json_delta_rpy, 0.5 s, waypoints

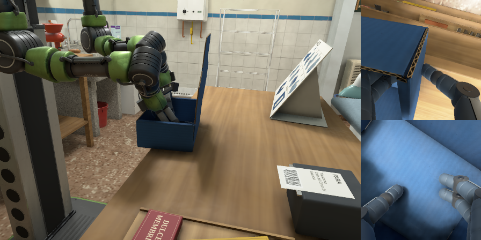R 506 -82 883, 35 25 -90, 69 -72 7, 50, tips 0 -34 146, 12 33 147, -12 33 147. L 465 68 889, 29 -15 -94, -10 98 -18, 20, tips 0 7 144, 12 -30 146, -12 -29 146. Base. Camera 715 -779 1206, -23 90 -37, 97 25 3

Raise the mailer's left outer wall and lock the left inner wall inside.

{"right": {"position": {"x": -0.9, "y": 0.5, "z": -13.1}, "rotation": {"roll": 0.0, "pitch": 0.4, "yaw": 0.0}, "grip": 0.48, "thumb": {"thumb_x": 0.0, "thumb_y": -6.5, "thumb_z": 1.2}, "index": {"index_x": 0.0, "index_y": -0.4, "index_z": 0.3}, "middle": {"middle_x": 0.0, "middle_y": 7.2, "middle_z": 2.4}}, "left": {"position": {"x": 0.9, "y": -2.1, "z": 3.5}, "rotation": {"roll": -5.7, "pitch": -0.7, "yaw": 0.1}, "grip": 0.02, "thumb": {"thumb_x": 0.0, "thumb_y": -21.9, "thumb_z": -12.3}, "index": {"index_x": 0.0, "index_y": 12.2, "index_z": -2.4}, "middle": {"middle_x": 0.0, "middle_y": 14.3, "middle_z": -3.3}}, "base": {"forward": 0.0, "left": -0.2, "turn_left": 0.0}}
